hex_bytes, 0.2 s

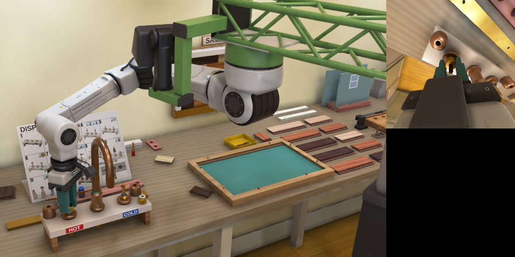R -323 767 1153, 1 100 0, 30 0 95, 26. Base. Camera 1670, 1 41 91, 100 -3 0

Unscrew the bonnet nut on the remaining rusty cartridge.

7FA8037FD7FB80552890E800800800
